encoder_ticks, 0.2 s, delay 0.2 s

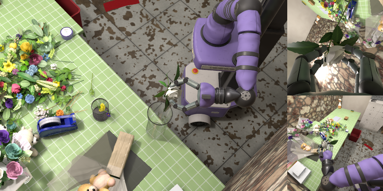R joints -89 32 -1 78 -78 87 -12, 323 536 442, 98 -6 -20, -6 85 -53, 43, tips 19 -27 145, 18 32 146, -18 25 145, -18 -31 146. Torso joints 429. Camera 465 1079 1541, -3 -43 -90, -100 -5 6
1037,2414,2035,2938,1158,3039,1908,43,19,-27,145,18,32,146,-18,25,145,-18,-31,146,429

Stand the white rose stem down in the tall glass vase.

1024,2427,2012,2981,1114,3056,1991,29,19,-19,143,18,13,141,-18,13,142,-18,-13,141,429
